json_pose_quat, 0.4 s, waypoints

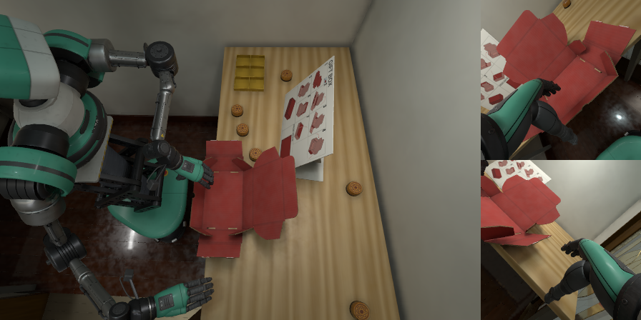R 447 -489 882, 40 12 -91, 87 27 41, 96, tips 15 -11 123, 21 105 124, 4 105 125, -13 105 121, -28 105 102. L 425 -143 901, -14 3 -99, -96 22 14, 96, tips 15 12 123, 21 -105 124, 4 -106 125, -13 -107 121, -28 -104 102. Base. Camera 622 -431 1758, -3 40 -92, 100 -1 -3
{"right": {"position": [0.447, -0.489, 0.882], "rotation": [0.126, 0.581, 0.786, 0.170], "gripper": 0.096, "thumb": [0.015, -0.011, 0.123], "index": [0.021, 0.105, 0.124], "middle": [0.004, 0.105, 0.125], "ring": [-0.013, 0.105, 0.121], "little": [-0.028, 0.105, 0.102]}, "left": {"position": [0.425, -0.143, 0.901], "rotation": [0.045, 0.621, -0.781, -0.053], "gripper": 0.096, "thumb": [0.015, 0.012, 0.123], "index": [0.021, -0.105, 0.124], "middle": [0.004, -0.106, 0.125], "ring": [-0.013, -0.107, 0.121], "little": [-0.028, -0.104, 0.102]}, "base": [0.000, 0.000, 0.000]}

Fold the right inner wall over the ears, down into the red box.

{"right": {"position": [0.467, -0.474, 0.850], "rotation": [0.108, 0.500, 0.840, 0.181], "gripper": 0.090, "thumb": [0.015, -0.005, 0.124], "index": [0.021, 0.098, 0.126], "middle": [0.004, 0.101, 0.125], "ring": [-0.013, 0.099, 0.121], "little": [-0.028, 0.100, 0.105]}, "left": {"position": [0.442, -0.139, 0.839], "rotation": [0.046, 0.632, -0.771, -0.054], "index": [0.021, -0.106, 0.124], "middle": [0.004, -0.107, 0.125], "little": [-0.029, -0.105, 0.101]}}
